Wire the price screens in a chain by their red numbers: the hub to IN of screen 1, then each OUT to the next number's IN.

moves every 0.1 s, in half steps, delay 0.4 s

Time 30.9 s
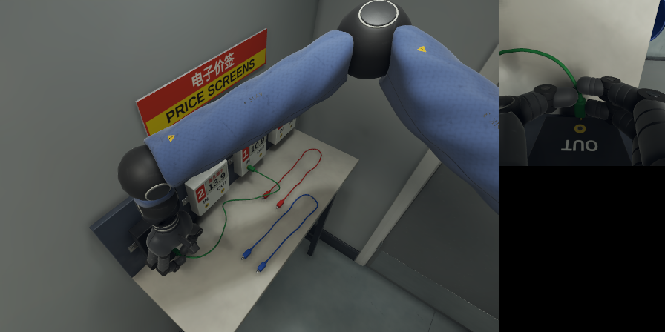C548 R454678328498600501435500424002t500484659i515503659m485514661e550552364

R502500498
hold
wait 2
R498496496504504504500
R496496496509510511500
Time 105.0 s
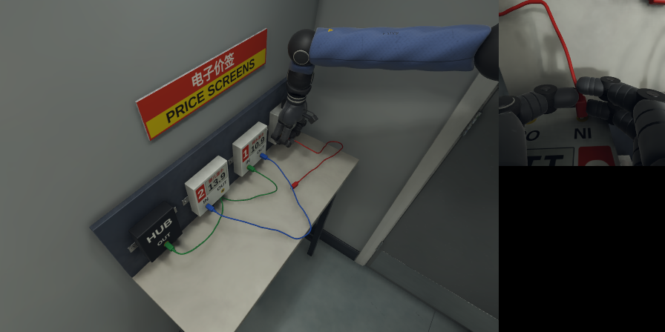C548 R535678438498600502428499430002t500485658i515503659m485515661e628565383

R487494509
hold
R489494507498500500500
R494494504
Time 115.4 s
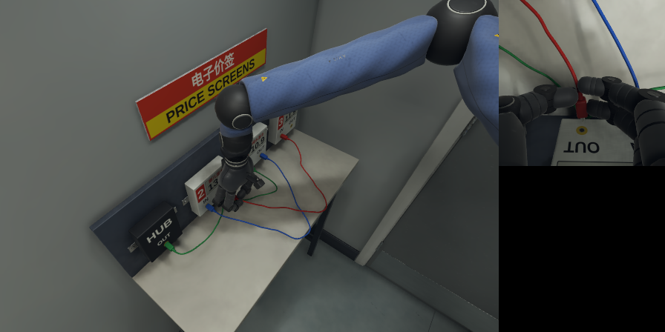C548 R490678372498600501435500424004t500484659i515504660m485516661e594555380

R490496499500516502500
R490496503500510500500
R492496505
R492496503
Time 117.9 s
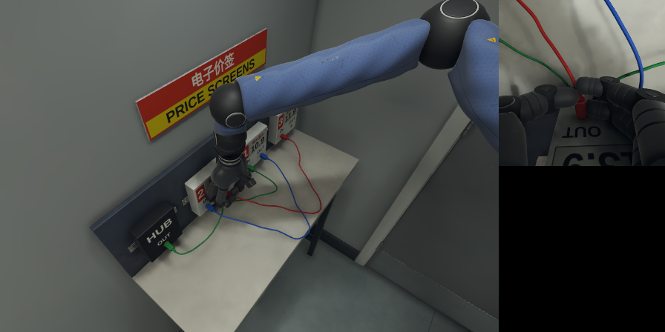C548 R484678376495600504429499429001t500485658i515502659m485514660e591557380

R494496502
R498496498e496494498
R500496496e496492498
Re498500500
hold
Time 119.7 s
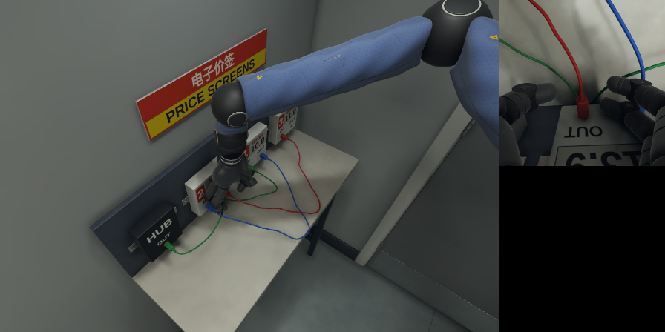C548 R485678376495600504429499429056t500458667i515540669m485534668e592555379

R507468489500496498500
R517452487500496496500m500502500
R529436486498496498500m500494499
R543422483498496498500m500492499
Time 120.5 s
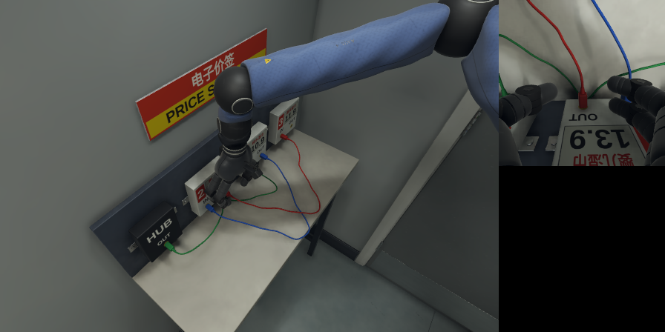C548 R489666373496600503432499427062t500458668i515540669m485545669e596550379

R562424481498496496500e559460489
R554434482498496496500e548446482
R543450485e534440477
R529464490496498496500e522452480
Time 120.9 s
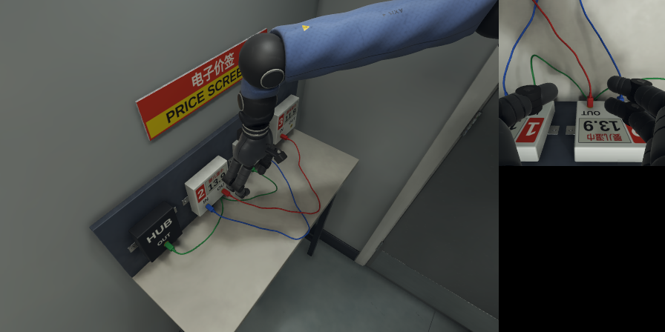C548 R503648369497600502434500425060t500459668i515540669m485541669e609541378

R519478493496496496500e511472487
R508488497e504492496
hold
hold
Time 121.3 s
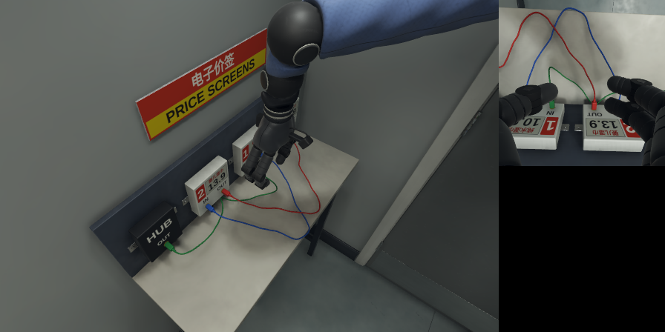C548 R514636367498600501436500423059t500459668i515540669m485541669e620530374

hold
hold
hold
hold
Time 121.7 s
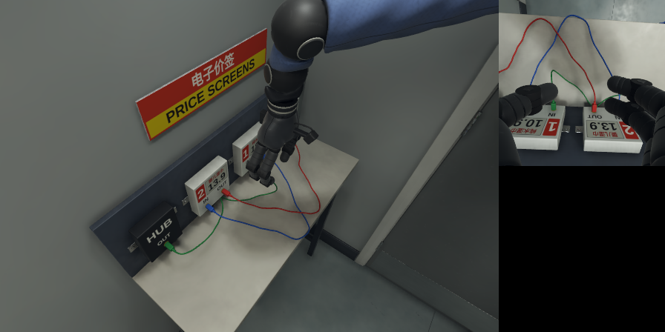C548 R515634367500600500437500422059t500459668i515540669m485541669e622526372

hold
hold
hold
hold
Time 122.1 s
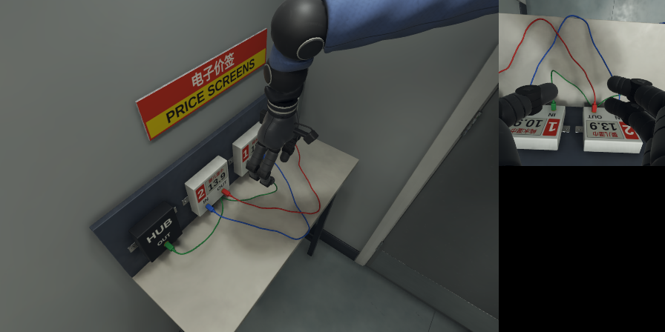C548 R515634366500600500437500422059t500459668i515540669m485541669e622526372

hold
hold
hold
hold
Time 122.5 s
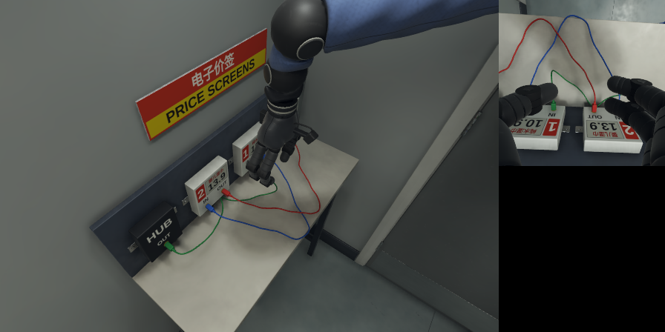C548 R515634366500600500437500422059t500459668i515540669m485541669e622526372

done
